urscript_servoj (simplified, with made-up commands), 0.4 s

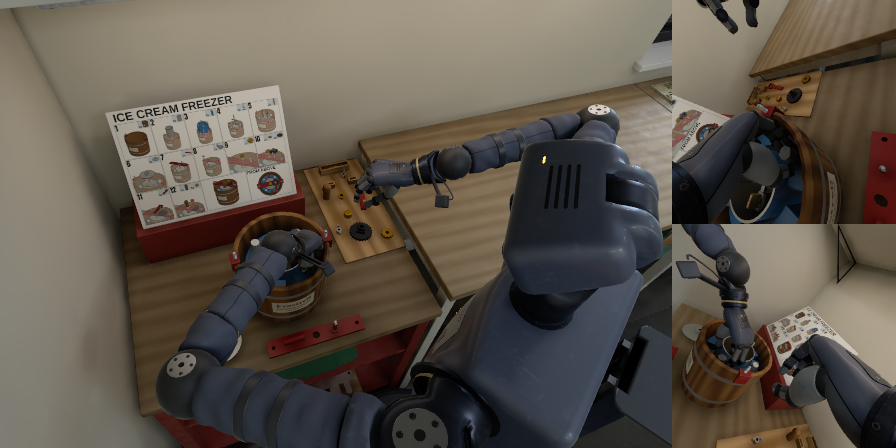R joints 107 84 -121 138 34 -25 52, 450 -200 303, 35 24 -90, 74 52 43, 6, tips 15 32 125, 15 62 126, 6 44 74, -10 40 66, -22 39 59. L joints 76 24 -97 96 79 -41 -4, 487 -52 162, 1 -2 -100, -24 97 -2, 21, tips 15 -30 123, 23 -66 125, 6 -66 125, -10 -40 65, -21 -39 58. Torso joints 732. Base. Camera 105 395 1063, 36 -51 -78, -77 -64 6
right: servoj([1.8649, 1.4647, -2.1205, 2.4163, 0.5998, -0.4380, 0.9127])
right: rq_move(239)
right: set_thumb([0.015, 0.032, 0.125])
right: set_index([0.015, 0.062, 0.126])
right: set_middle([0.006, 0.044, 0.074])
right: set_ring([-0.010, 0.040, 0.066])
right: set_little([-0.022, 0.039, 0.059])
left: servoj([1.3341, 0.4224, -1.6876, 1.6693, 1.3733, -0.7212, -0.0743])
left: rq_move(200)
left: set_thumb([0.015, -0.030, 0.123])
left: set_index([0.023, -0.066, 0.125])
left: set_middle([0.006, -0.066, 0.125])
left: set_ring([-0.010, -0.040, 0.065])
left: set_little([-0.021, -0.039, 0.058])
set_torso([0.732])
set_base([0.000, 0.000, 0.0000])

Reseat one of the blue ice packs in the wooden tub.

right: rq_move(238)
right: set_little([-0.021, 0.039, 0.059])
left: servoj([1.3328, 0.4212, -1.6875, 1.6674, 1.3716, -0.7191, -0.0741])
left: rq_move(198)
left: set_thumb([0.015, -0.026, 0.124])
left: set_index([0.024, -0.062, 0.125])
left: set_middle([0.006, -0.063, 0.125])
left: set_ring([-0.010, -0.040, 0.066])
left: set_little([-0.021, -0.039, 0.059])
set_base([0.000, 0.000, -0.0001])
